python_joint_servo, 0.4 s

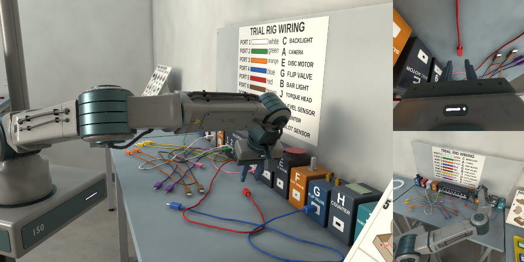R joints 23 75 80 74 -43 77 -77, 613 228 905, -26 43 -87, -86 -52 0, 30. Torso joints 473. Base. Camera 768 -618 1237, -33 91 -24, 94 34 0
arm.servo_j([0.399, 1.303, 1.397, 1.293, -0.754, 1.336, -1.344])
arm.gripper.move(0.030)
torso.move(0.473)
base.move(0.000, 0.000, 0.000)

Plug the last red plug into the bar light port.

arm.servo_j([0.422, 1.333, 1.360, 1.337, -0.773, 1.275, -1.340])
